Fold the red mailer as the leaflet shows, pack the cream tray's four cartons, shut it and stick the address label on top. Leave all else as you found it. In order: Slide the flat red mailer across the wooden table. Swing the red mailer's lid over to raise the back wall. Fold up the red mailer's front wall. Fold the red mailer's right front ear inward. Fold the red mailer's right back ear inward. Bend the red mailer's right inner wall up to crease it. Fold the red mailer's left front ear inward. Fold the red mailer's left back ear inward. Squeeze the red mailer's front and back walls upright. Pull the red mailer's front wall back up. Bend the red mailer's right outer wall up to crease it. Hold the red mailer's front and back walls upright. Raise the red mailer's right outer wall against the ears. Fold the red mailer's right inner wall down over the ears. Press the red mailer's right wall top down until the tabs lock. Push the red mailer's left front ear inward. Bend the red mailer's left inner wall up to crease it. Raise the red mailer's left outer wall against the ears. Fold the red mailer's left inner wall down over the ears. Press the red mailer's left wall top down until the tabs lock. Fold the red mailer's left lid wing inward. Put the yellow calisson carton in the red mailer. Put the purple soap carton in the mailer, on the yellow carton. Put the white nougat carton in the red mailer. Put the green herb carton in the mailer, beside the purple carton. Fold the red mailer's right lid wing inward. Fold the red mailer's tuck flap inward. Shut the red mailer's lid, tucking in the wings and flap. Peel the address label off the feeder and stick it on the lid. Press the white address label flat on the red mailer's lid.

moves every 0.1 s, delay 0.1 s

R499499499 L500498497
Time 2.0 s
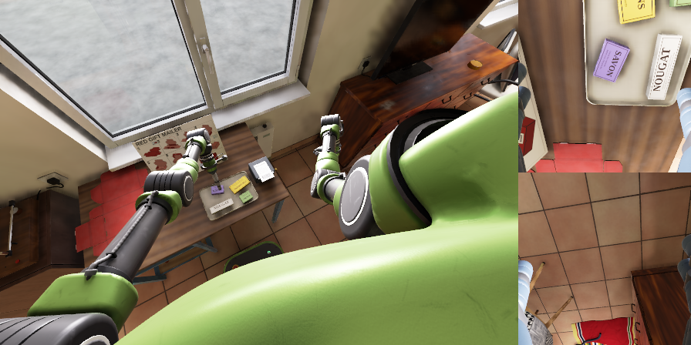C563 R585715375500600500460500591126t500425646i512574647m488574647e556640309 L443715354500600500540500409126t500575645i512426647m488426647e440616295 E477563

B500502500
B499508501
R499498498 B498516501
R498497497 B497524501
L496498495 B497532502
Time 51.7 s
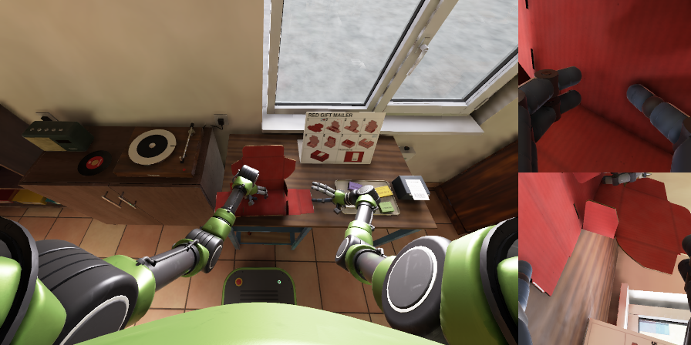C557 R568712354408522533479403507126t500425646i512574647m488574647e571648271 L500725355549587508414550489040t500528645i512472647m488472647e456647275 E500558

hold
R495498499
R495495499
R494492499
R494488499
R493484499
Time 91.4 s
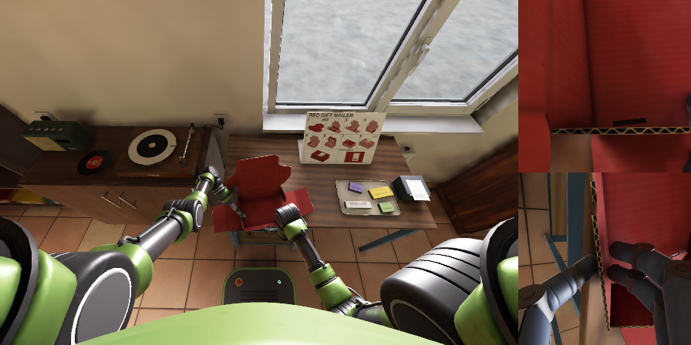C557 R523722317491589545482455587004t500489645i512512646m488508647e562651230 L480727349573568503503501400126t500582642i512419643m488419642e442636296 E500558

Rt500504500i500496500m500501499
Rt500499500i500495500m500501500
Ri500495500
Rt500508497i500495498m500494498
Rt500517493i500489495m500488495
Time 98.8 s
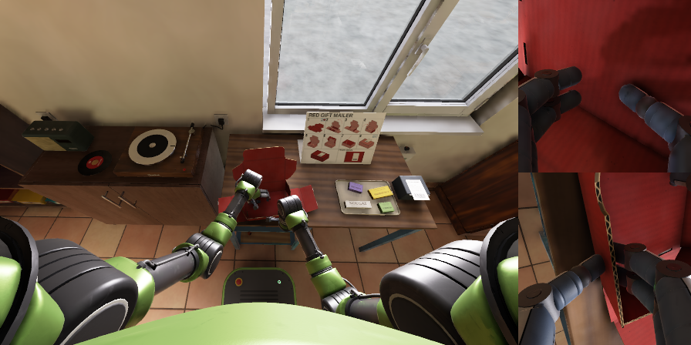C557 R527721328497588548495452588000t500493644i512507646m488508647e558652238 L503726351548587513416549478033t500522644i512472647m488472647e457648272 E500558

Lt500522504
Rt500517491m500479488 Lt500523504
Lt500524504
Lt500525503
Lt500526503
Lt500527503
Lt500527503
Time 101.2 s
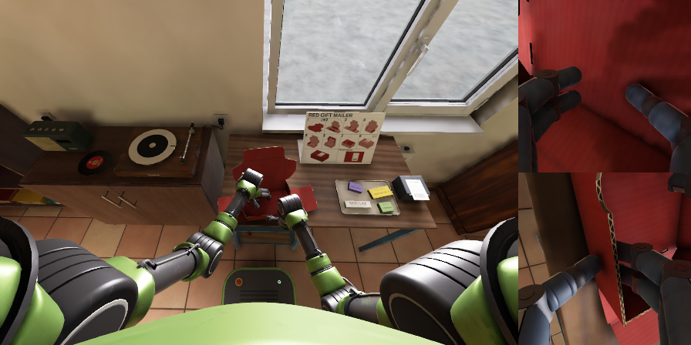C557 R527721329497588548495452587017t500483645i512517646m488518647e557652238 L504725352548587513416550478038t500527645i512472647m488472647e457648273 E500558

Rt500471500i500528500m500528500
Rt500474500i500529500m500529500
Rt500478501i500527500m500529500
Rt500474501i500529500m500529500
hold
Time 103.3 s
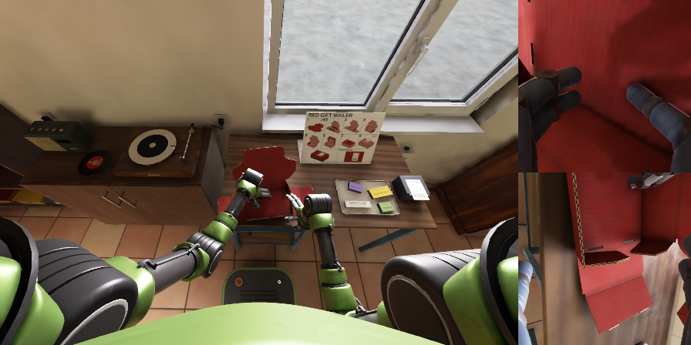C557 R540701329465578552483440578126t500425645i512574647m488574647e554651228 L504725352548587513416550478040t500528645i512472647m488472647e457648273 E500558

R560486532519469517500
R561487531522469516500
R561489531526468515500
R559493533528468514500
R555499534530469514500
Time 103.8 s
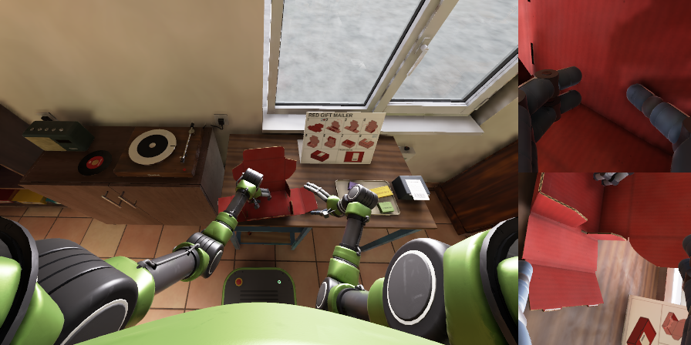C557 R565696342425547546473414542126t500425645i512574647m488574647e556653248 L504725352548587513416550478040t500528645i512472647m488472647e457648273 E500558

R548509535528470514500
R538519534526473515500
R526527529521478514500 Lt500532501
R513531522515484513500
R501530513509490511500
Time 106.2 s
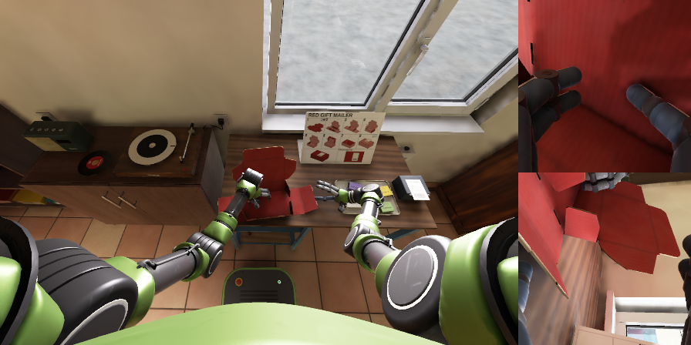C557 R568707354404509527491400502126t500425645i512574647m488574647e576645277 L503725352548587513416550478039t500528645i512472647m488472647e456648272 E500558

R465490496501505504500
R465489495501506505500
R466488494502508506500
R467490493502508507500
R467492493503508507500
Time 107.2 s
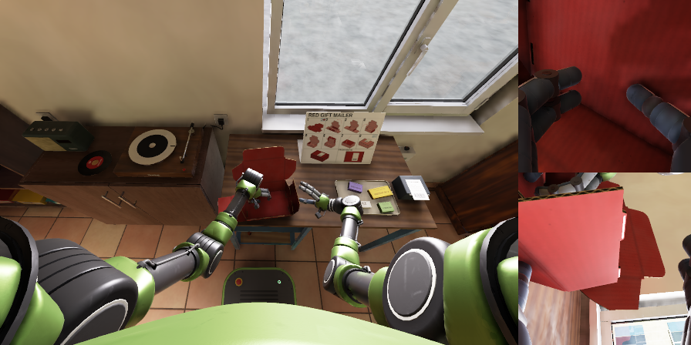C557 R545702350410494543505400497126t500425646i512574647m488574647e560652256 L503725352548587513416550478040t500528645i512472647m488472647e457648273 E500558

hold
hold
hold
R497501501500500501500t500500499
Lt500530501
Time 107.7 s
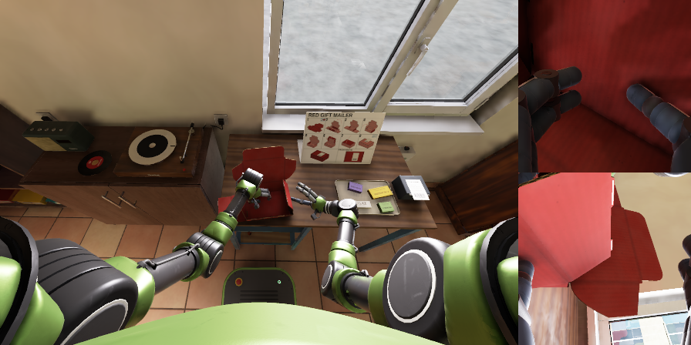C557 R543702349411492545507400497126t500426646i512574647m488574647e558652254 L503725352548587513416549478040t500528645i512472647m488472647e456648273 E500558

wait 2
Rt500499500
hold
R499500500t500504500i500496500m500496500
R507500500500500500500t500512500i500488500m500488500
R516500501499501499500
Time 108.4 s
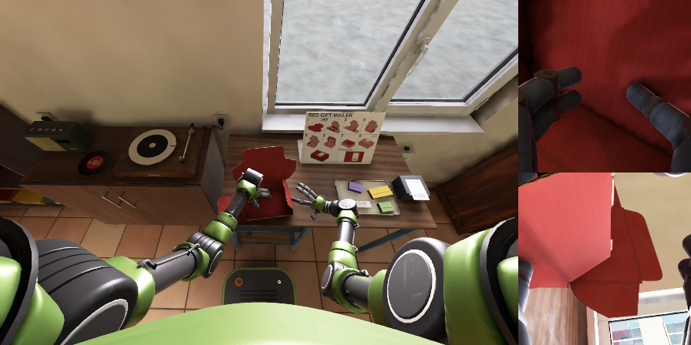C557 R543702349411492545507400496126t500426645i512572647m488572647e558652254 L503725352548587513416550478039t500528645i512472647m488472647e456648273 E500558

R529500501498502498500t500512500i500489499m500490499
R538499501498502496500t500512500i500490499m500491499
R542496500497503495500t500512500i500489500m500490499
R543489498496503493500t500512500i500488500m500489500
R536475493494506490500t500512500i500487500m500488500
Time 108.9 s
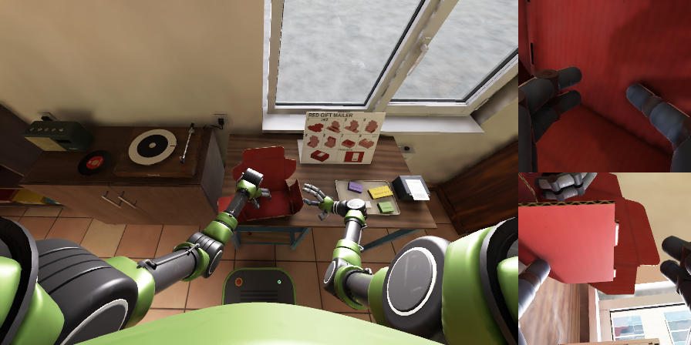C557 R555702349412497548503400499092t500445645i512554646m488555646e562652256 L504725352548587513416550478039t500528645i512472647m488472647e457648272 E500558

R528461486492508486500t500512500i500488500m500488500
R509452477486512482500t500512500i500488500m500488500
R490450470480516480500t500512500i500488500m500488500 L495511497
R464463473473520481500t500512500i500488500m500488500 L495503497
R443480481469523483500t500507500i500494500m500493500 L495492497
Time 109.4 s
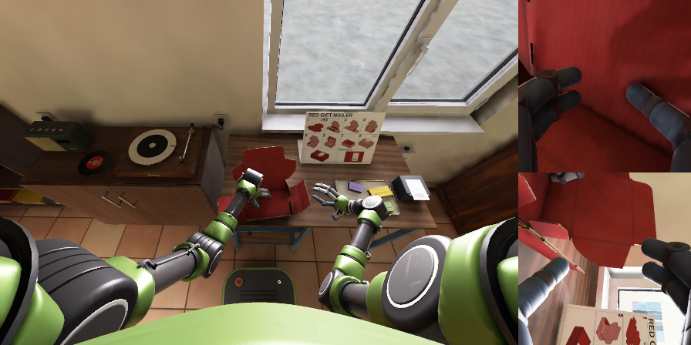C557 R561686341424528559481404521053t500464646i512534647m488536647e551653241 L503724352548587513416550478040t500529645i512472647m488472647e456648272 E500558

R429499494467524485500t500507498i500494499m500494499 L494478496500499499500t500529501
R425513505468524485500t500503500i500497500m500497500 L493465495500498498500
R428525517471524482500t500506499i500496499m500496499 L489450493501495496500t500511500
R433534525473522479500t500514497i500490498m500489498 L483439491502492494500t500484500
R445540530477518476500t500501500i500499500m500499500 L468443486501487490500t500475500
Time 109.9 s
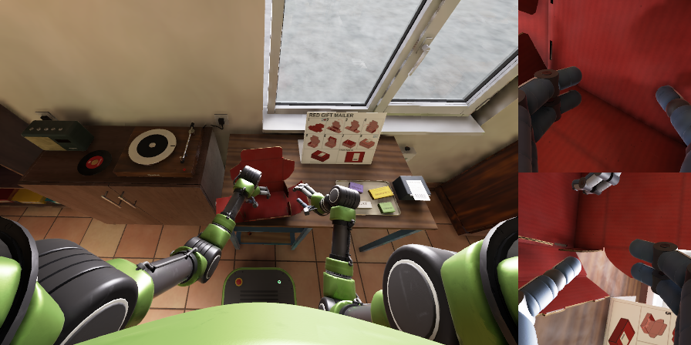C557 R537690341451564559475425561040t500472645i512529646m488530646e555652236 L502713350549586515418551475067t500556647i512472647m488472647e454650265 E500558

R457542530480513477500t500507498i500493499m500493499 L452454484500484486500t500477499
R471543524486509481500t500493502i500504501m500503501 L439471483499482482500t500486499
R482542516490505487500i500503501m500502501 L434485483499481481500t500494499
R491542508 L441493484499484483500
R496541503t500497501 L454497487499487487500
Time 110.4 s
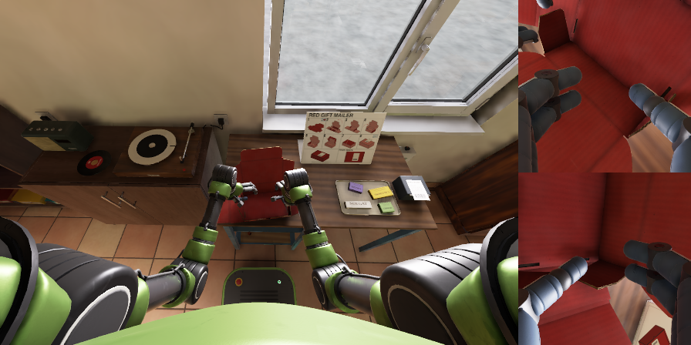C557 R524707350480586548470448580036t500473645i512527646m488527646e552652255 L483699344560575527436566459041t500530646i512472647m488472647e446652250 E500558

R499541500 L472499491500492492500
R500539499 L486500495
R501533499 L495500498500498499500
R500525499
R500519499
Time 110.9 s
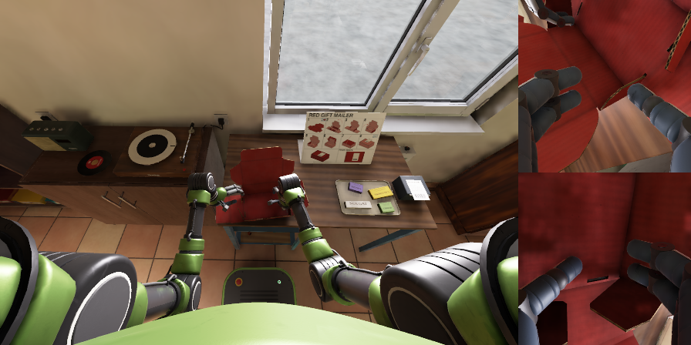C557 R523722351481587546469450581039t500471646i512528646m488527646e551652258 L473698342564569532447571454040t500529646i512472647m488472647e445653246 E500558

R500515499
R500511499
Rt500496501 L500500499
Rt500492502
Rt500490503
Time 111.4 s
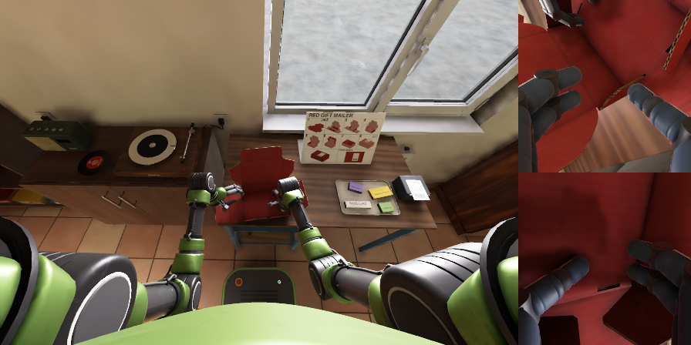C557 R523726352481587546469450581032t500478643i512528646m488527646e551652259 L473698343564570532447571454040t500529646i512472647m488472647e445653247 E500558

Rt500488503
Rt500487504
R500506501501500500500t500485504
Rt500484504
Rt500483504 L499501499499499499500t500508500i500492500m500492500
R500507500t500482504 L498501498496496496500t500516500i500484500m500484500
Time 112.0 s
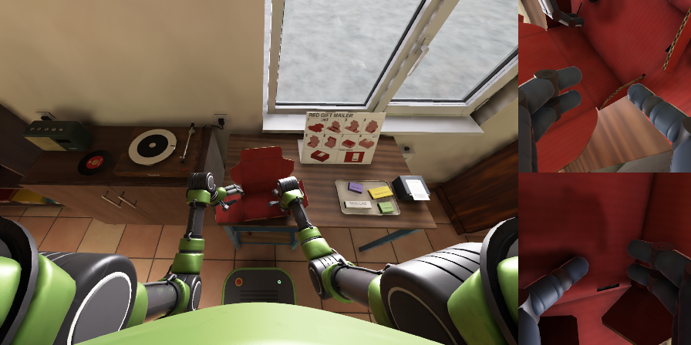C557 R523726352482587547469450581034t500476644i512528646m488527646e551652259 L473698342564569532447571453047t500532646i512469647m488469647e445653247 E500558

Rt500481504 L495503495492492492500t500523500i500477500m500477500
Rt500481504 L492505492488488487500t500527499i500473499m500473499
Rt500480504 L487511489483483482500t500527499i500473499m500473499
Rt500479503 L483518488478479478500t500525498i500475498m500475498
Rt500479503 L480527491474476475500t500526493i500473493m500473493
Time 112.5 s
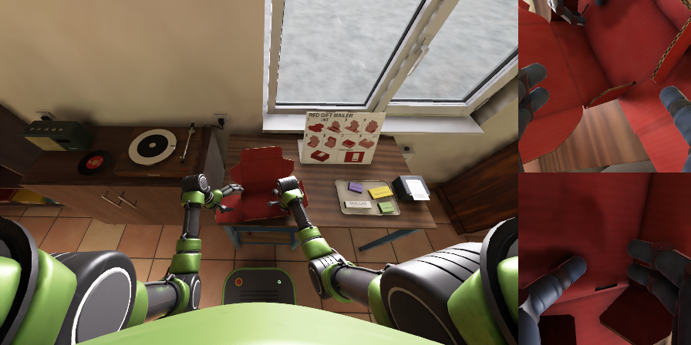C557 R523725353482586547469450581036t500474645i512528646m488527646e551652260 L469702339571562533473568431123t500571645i512431646m488431646e444653247 E500558

Rt500478503 L478535498472474473500t500529486i500471486m500471486
L481541508469475473500t500529482i500470483m500470483
Rt500477503 L488544517466479476500
L499543520465484481500
Rt500477502 L510538515465490488500
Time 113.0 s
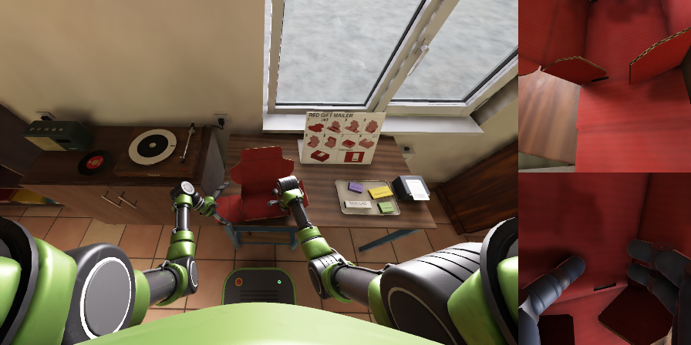C557 R523725353482586547469450581037t500473645i512528646m488527646e551652260 L464716342580550533513539409126t500602628i512399629m488399629e440651263 E500558

Rt500476502 L517531506468495494500
L519523499474499498500t500501499
Rt500476502 L516516497481501499500
L510509497489501500500
Rt500476502
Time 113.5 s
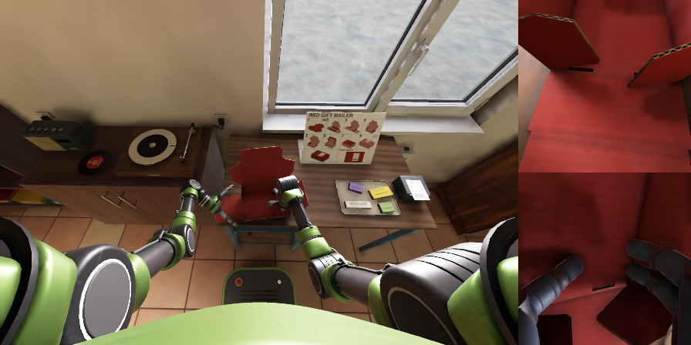C557 R523725353482587547469450581038t500472645i512528646m488527646e551652260 L470725343582554518518506402126t500602628i512398629m488398629e436645282 E500558

hold
Rt500475502 L501500500
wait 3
Rt500474502
hold
L501500501
hold
Rt500474502
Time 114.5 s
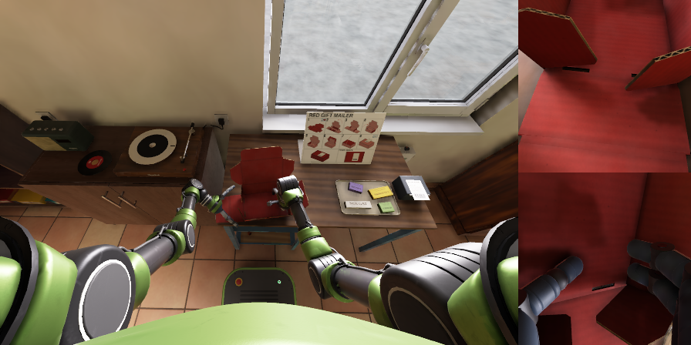C557 R523725353482586547469450581038t500472645i512528646m488527646e551652260 L470726343582555517518504402126t500602628i512398629m488398629e436644283 E500558

Rt500473502
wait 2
L509503501499501500500
L517506502498502500500
Rt500473501 L524508503498503499500
L526508502498504499500
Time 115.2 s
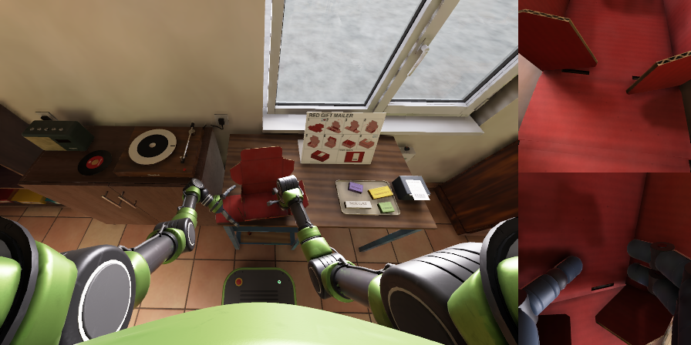C557 R523725353482586547469450581039t500471646i512528646m488527646e551651260 L473727343582555516517503401126t500602628i512398629m488398629e437642287 E500558

L525506503
L523503502499502500500
L516501501
hold
hold
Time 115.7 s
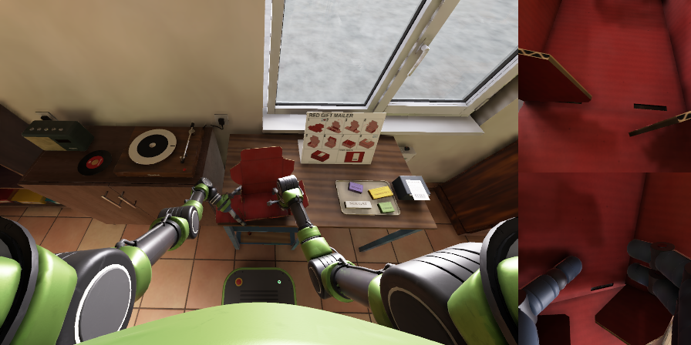C557 R523724353482586547469450581040t500471646i512528646m488527646e551651260 L481729344583554512514501401126t500602628i512397628m488398629e440639292 E500558

L502500500
hold
Li500501501
Lt500495503m500505503
L501499499499501501500t500494504m500506504
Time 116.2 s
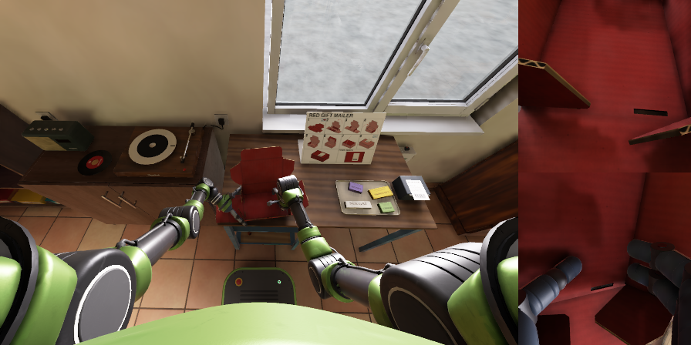C557 R523724353482586547469450581040t500471646i512528646m488527646e551651260 L482729344583554512514501401126t500599630i512397628m488400630e440639293 E500558

Lt500494504m500505503
L502499498499502501500t500501499m500505503
L502498498i500501501m500505503
Lt500499501m500499500
L501498498t500495504i500505504m500501501
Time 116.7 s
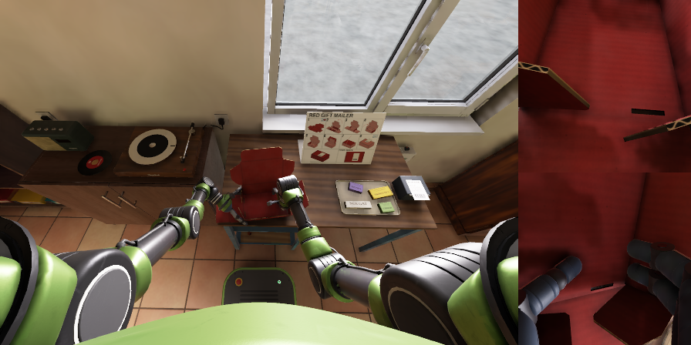C557 R523724353482586547469450581040t500471646i512528646m488527646e551651260 L482728344583555511513500401126t500597631i512396627m488406634e440639292 E500558

Rt500474501 L502498498499501500500
hold
L504499500499502500500
hold
Lt500495502i500506504m500504502
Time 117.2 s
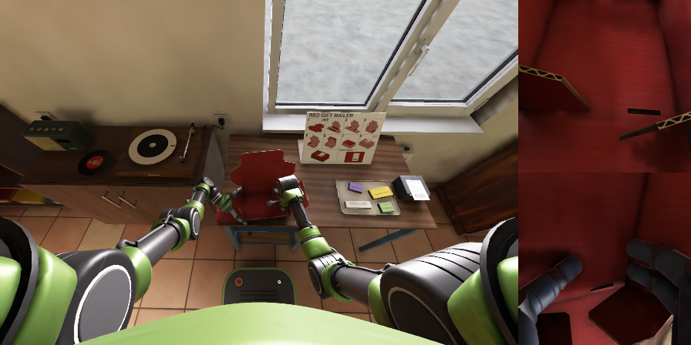C557 R523724353482586547469450581040t500471646i512528646m488527646e551651260 L482728343583554509511499401126t500593634i512398629m488406634e440639293 E500558

hold
Li500506504
Lt500496502m500503501
Lt500497503
hold
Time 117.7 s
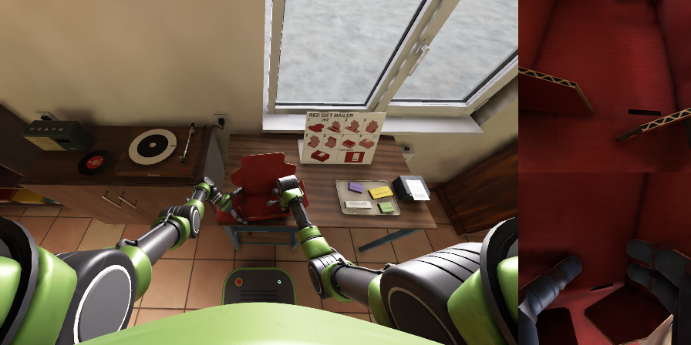C557 R523724353482586547469450581040t500471646i512528646m488527646e551651260 L482728343583554509511499401126t500590635i512402632m488411637e440639293 E500558

Rt500475501
Lt500496502
L504500500
hold
L503499500
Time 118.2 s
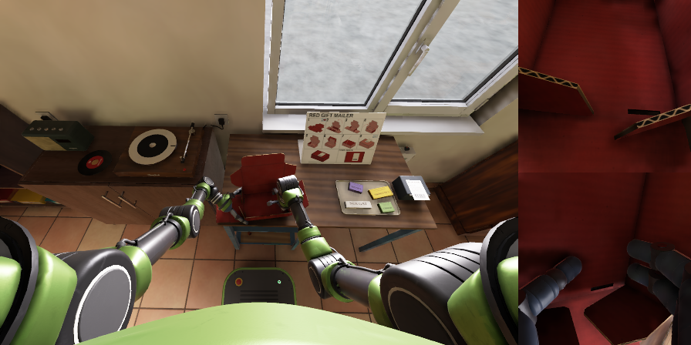C557 R524725353482586547469450581040t500471645i512528646m488527646e551651260 L482728343583554509511499401126t500590636i512402632m488412637e440639293 E500558

L502499501
L502498501
L501498500
L500497500
L500497500
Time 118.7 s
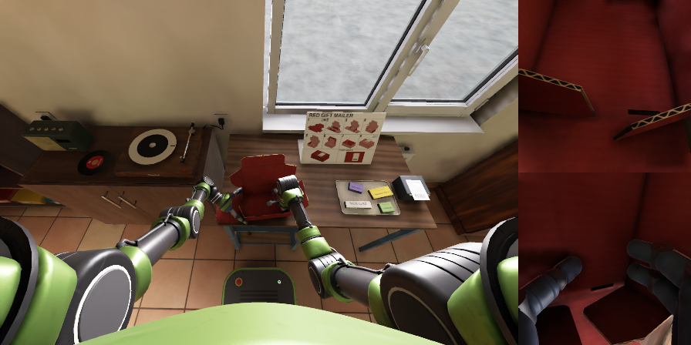C557 R523725353482586547469450581039t500471645i512528646m488527646e551651260 L482727343583555509511499401126t500589636i512403632m488412637e440639292 E500558

hold
hold
hold
L501499500
hold
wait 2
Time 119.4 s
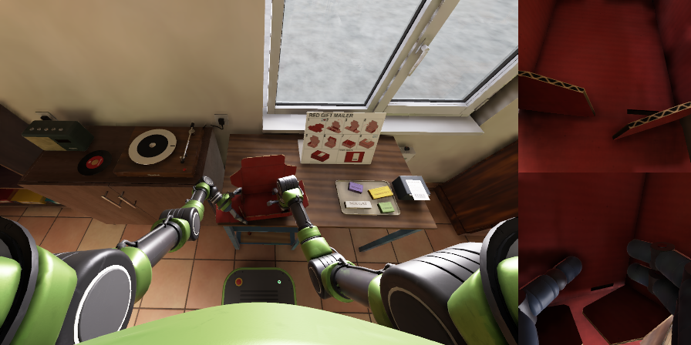C557 R523725353482586547469450581039t500471645i512528646m488527646e551651260 L482727343583555509511499401126t500588636i512403632m488412637e440640291 E500558

Rt500475502
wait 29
Li500504504m500504504
hold
hold
Rt500476502 Lm500504503
L501500500500500500500i500503502m500504503
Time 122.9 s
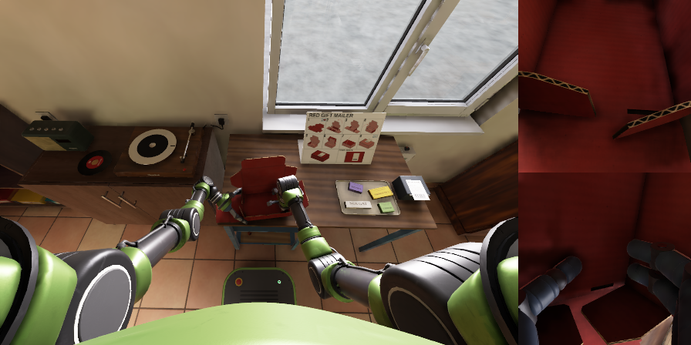C557 R523725353482586547469450581039t500471645i512528646m488527646e551651260 L481727343583555509511499401126t500588636i512404634m488414640e440640291 E500558

Li500502502
Lm500504503
hold
L502500499
hold
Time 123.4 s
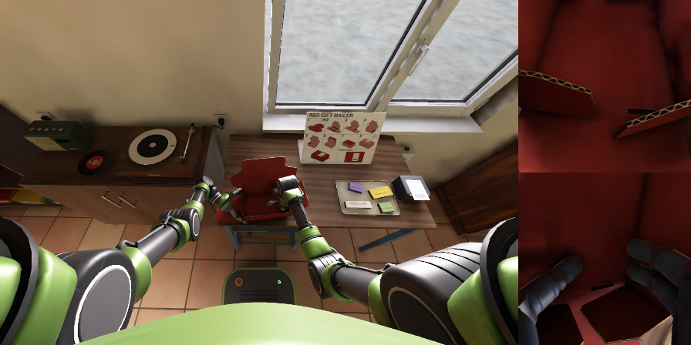C557 R523725353482586547469450581039t500471645i512528646m488527646e551651260 L481727344583554509512500401126t500588636i512404634m488415641e440640291 E500558

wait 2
Lm500503502
Lt500499500i500501500m500501500
Lt500501499i500500501m500499499
Lt500503498i500499500m500498498
Lt500504498i500501501m500497498
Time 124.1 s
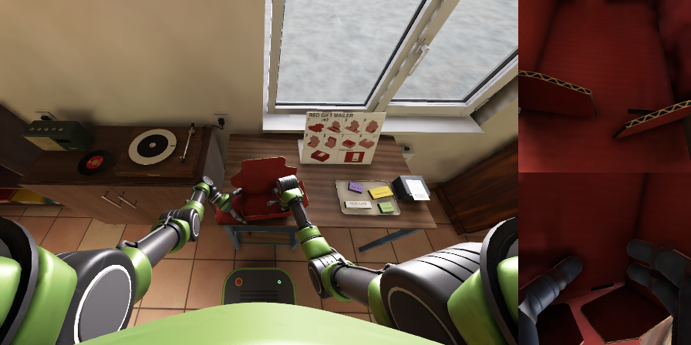C557 R523725353482586547469450581039t500471645i512528646m488527646e551651260 L481727343583554509512500401126t500590635i512401632m488413640e440640291 E500558

Lt500505497i500501500m500496497
Lt500511493i500500499m500486489
Lt500510493i500496496m500484488
Lt500509494i500495495m500488491
Lt500504497i500494493
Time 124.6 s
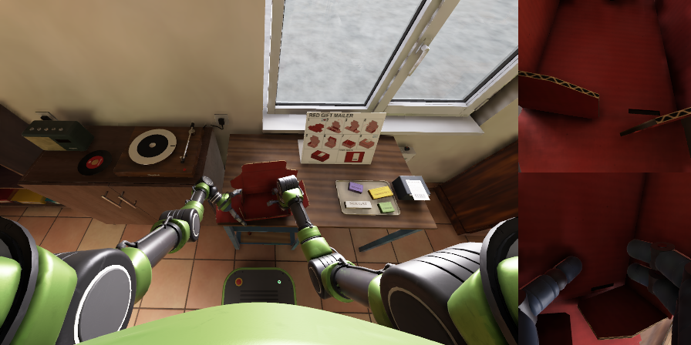C557 R523725353482586547469450581039t500471645i512528646m488527646e551651260 L481727343583554510512500401126t500602628i512401633m488399629e440640291 E500558

Li500494493
Li500494492
Lt500490507i500497496m500510506
Lt500487510i500499498m500513509
Lm500513508
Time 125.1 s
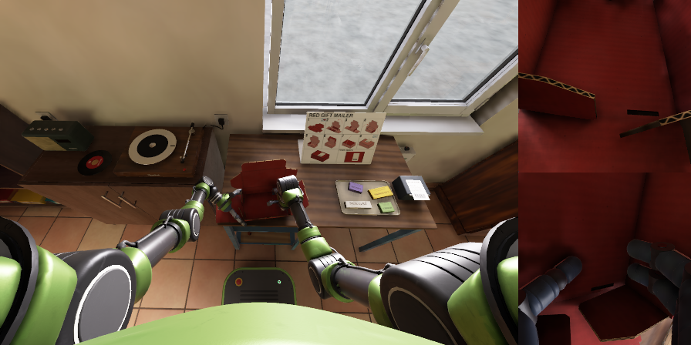C557 R523725353482586547469450581039t500471645i512528646m488527646e551652260 L482727343583554509511499401126t500595633i512399630m488407635e440640291 E500558

Lm500511507
Lt500504496m500508505
hold
L502500500t500505495m500504503
Lt500501499i500499498m500501500
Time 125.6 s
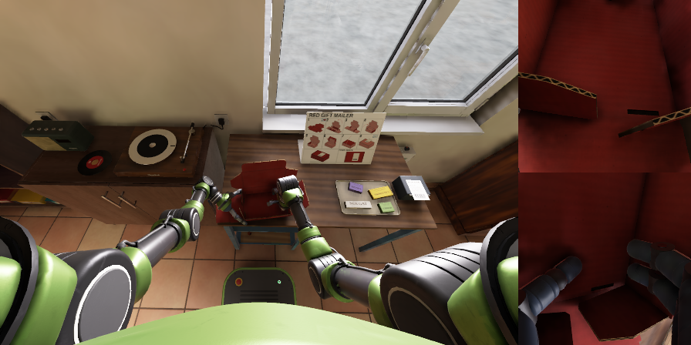C557 R523725353482586547469450581039t500471645i512528646m488527646e551651259 L482727343583554509511499401126t500596631i512400631m488415640e440640291 E500558

Lt500496503i500501500m500504502
Li500501500
Lt500495503i500502500m500504502
Lt500497502i500501499
L503500499i500500499
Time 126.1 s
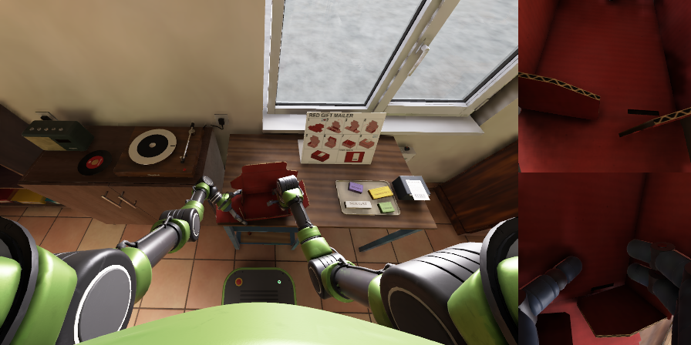C557 R523725353482586547469450581039t500471645i512528646m488527646e551651260 L481727343583554509511499401126t500593633i512402634m488417641e440640291 E500558

Li500499498m500504502
L504500499i500498497
Li500498497
L504500499i500498497
Li500498497
Li500498497
Li500498497
Li500498497
Li500498497
hold
hold
hold
Rt500477502
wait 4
L501500500500500500500
hold
hold
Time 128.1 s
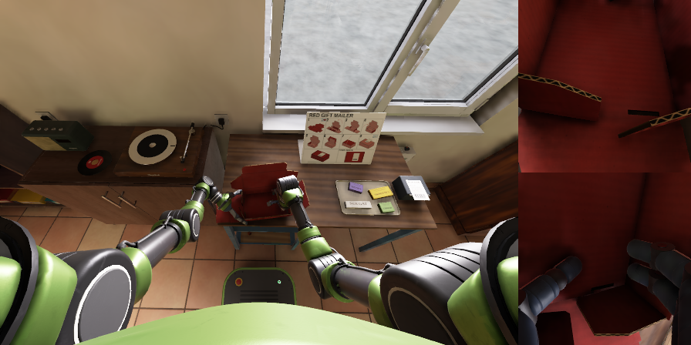C557 R523725353482586547469450581039t500471645i512528646m488527646e551652259 L482726343584554509512499401126t500594633i512402634m488418641e440640291 E500558

Li500497496m500504502
L501500500i500497496
Li500497496
Lt500497502i500498497m500505503
Li500498497
Lt500496502i500499497
Lt500499501i500498499m500503501
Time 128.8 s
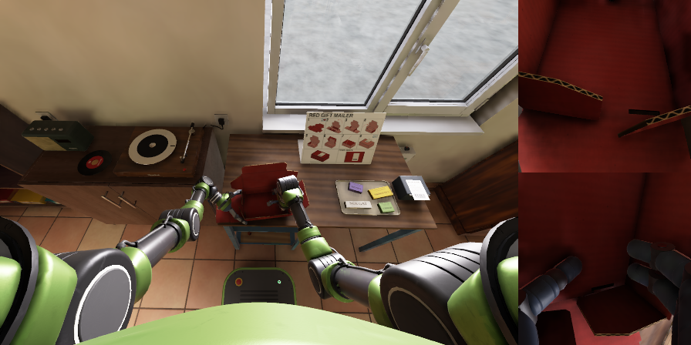C557 R523725353482586547469450581039t500471645i512528646m488527646e551651259 L481726344584554509512499401126t500593634i512403634m488418642e440640291 E500558

Lt500501500i500499500m500500499
Lt500503498m500498498
Lt500504497m500497498
Lt500505496m500496497
Lt500508494i500499499m500488492
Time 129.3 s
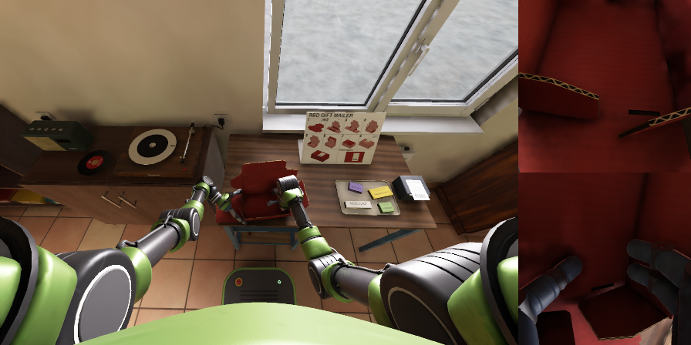C557 R523725353482586547469450581039t500471645i512528646m488527646e551652259 L481727344584554509512499401126t500596631i512402633m488415640e440640291 E500558

Li500497497m500483489
Li500495495
Lt500503498i500493492m500491494
Li500491490
L500501499i500491489
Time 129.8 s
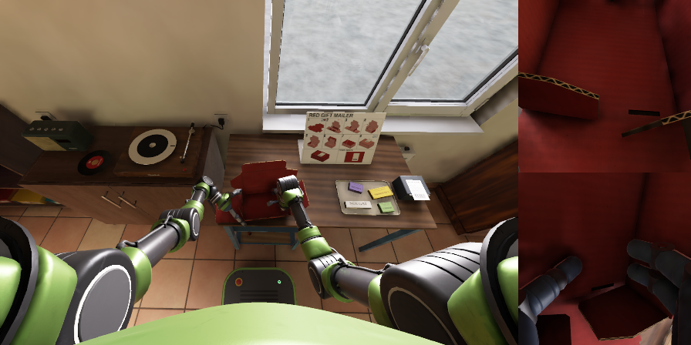C557 R523725353482586547469450581039t500471645i512528646m488527646e551652259 L481727343584554509512499401126t500603627i512398630m488399630e440640291 E500558

L499503499501500501500i500495493
L497505499i500497497
L495507498501499501500i500499499
L494506499
L496504499i500500499
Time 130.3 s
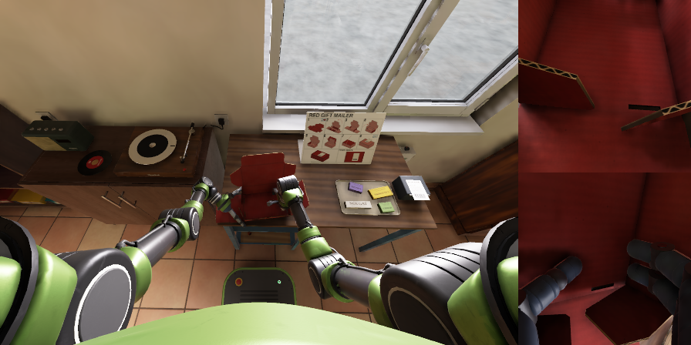C557 R523725353482586547469450581039t500471645i512528646m488527646e551652260 L480728343583555510512500401126t500603627i512397628m488399630e439640292 E500558

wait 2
Li500497497
Li500495495
hold
L499500501501499500500i500496496
L497500503502498500500
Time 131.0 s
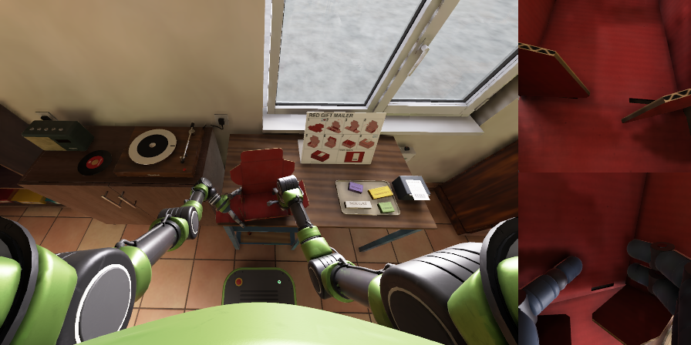C557 R523725353482586547469450581039t500471645i512528646m488527646e551651260 L479729343583555511513501401126t500603627i512399630m488399630e439639292 E500558

L496500504
Rt500476502
L501500502501499500500
L506500500
L510500499
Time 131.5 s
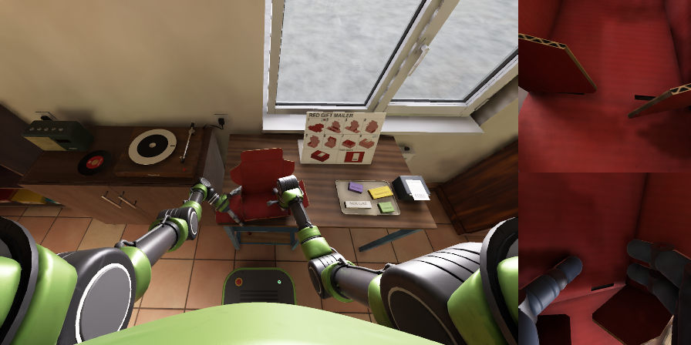C557 R523725353482586547469450581039t500471645i512528646m488527646e551651260 L479729344583554513515502401126t500603627i512399630m488399630e439640291 E500558

L513500499
L511500499
L508500499i500496496
Li500497496
Li500497496
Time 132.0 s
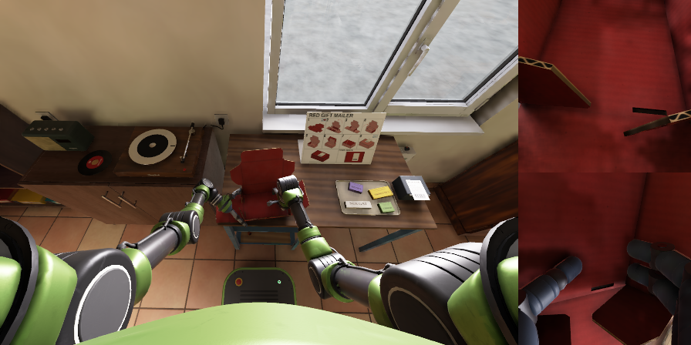C557 R524725353482586547469450581039t500471645i512528646m488527646e551652260 L482729344583554514516502401126t500603627i512396628m488399630e440641289 E500558

Li500498496
Li500498496
Li500498496
Lt500491506i500501500m500510506
L502498499t500487509i500502501m500513509
L502497499500502500500i500502501m500513509
Lt500505496i500501500m500511507
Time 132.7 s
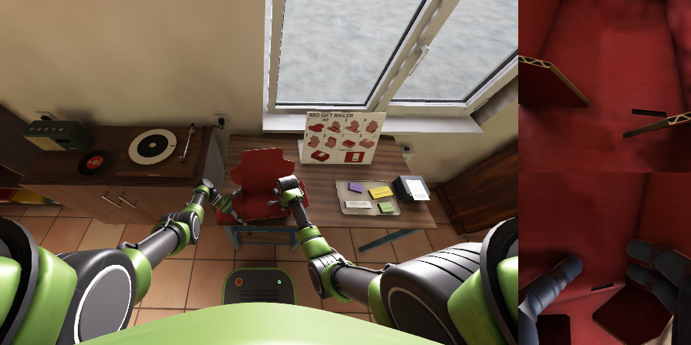C557 R523725353482586547469450581039t500471645i512528646m488527646e551651260 L482729344583554515516502401126t500596632i512397629m488408635e440642288 E500558

L503497500m500508505
L503496500500502501500t500499501i500501500m500504502
L503496499t500491506i500503502m500504502
L503496499500503501500
L503496499t500494504m500504502
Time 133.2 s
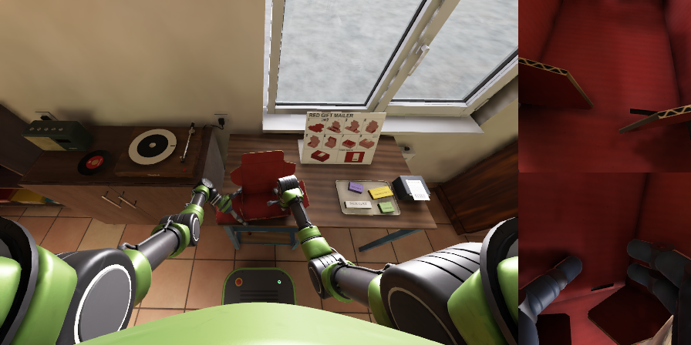C557 R524725353482587547469450581039t500471645i512528646m488527646e551651259 L482728343583554514516501401126t500595633i512400631m488415640e440642287 E500558

Lt500498501m500505502
Lm500506502
Li500500499m500506503
L504499499
Lm500506503
Li500500499
Li500500499m500507503
